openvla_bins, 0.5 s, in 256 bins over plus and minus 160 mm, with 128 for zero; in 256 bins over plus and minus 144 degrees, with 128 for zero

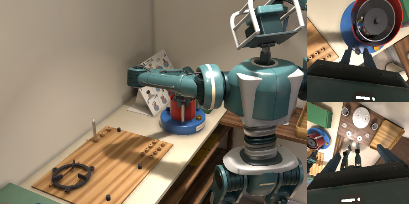R 611 -368 1939, 3 89 46, 99 -8 9, 110. L 154 13 1975, -6 70 71, 96 -15 23, 34. Base. Camera 1101, -3 -89 -46

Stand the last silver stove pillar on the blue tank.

128 128 128 128 128 128 255 85 92 101 127 125 126 78 128 128 128
